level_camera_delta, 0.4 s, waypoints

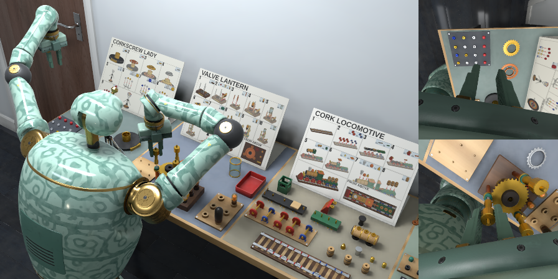R -166 1106 1375, 0 100 0, 97 0 26, 21. L -621 1015 1843, -1 100 -1, 75 1 66, 28. Base. Camera 1299, 1 60 80, 100 -2 0

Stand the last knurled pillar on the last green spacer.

R500506500500500500479 L500500500 B500501500
